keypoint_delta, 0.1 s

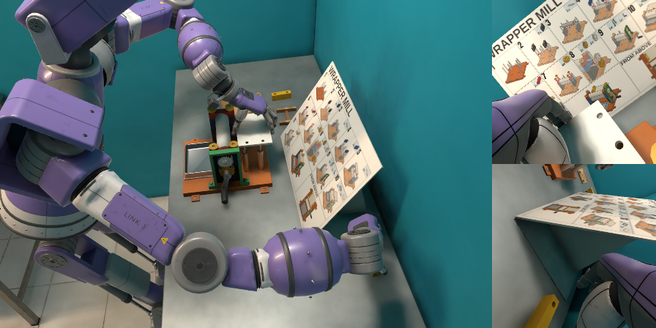R 238 809 504, 51 86 7, -12 0 99, 68, tips 15 -10 124, 15 104 124, 6 43 74, -10 40 66. L -30 752 874, -2 100 1, -100 -2 -7, 92, tips 14 11 123, 21 -97 126, 5 -95 125, -12 -96 122. Base. Camera 878, -5 71 70, 100 7 0

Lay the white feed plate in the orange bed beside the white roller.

R500500500t500500500i500500500m500500500r500500499 L500505500515500501485499498t500477504i500511502m500508499r500505501 B500500500
